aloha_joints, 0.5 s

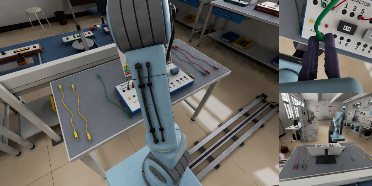R joints -16 18 -50 103 17 70 83, 517 -142 1103, 29 16 -94, 48 -88 -1, 10. Torso joints 497. Base. Head -32 49. Camera 6 144 1481, 56 -34 -76, -52 -85 0
[-0.281, 0.321, -0.874, 1.805, 0.301, 1.224, 1.454, 0.15, 0.497, 0.000, 0.000, 0.000, -0.553, 0.859]

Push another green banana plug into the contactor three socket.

[0.157, 0.418, -0.631, 1.965, 1.039, 1.039, 0.924, 0.00, 0.496, 0.000, 0.000, 0.000, -0.553, 0.859]
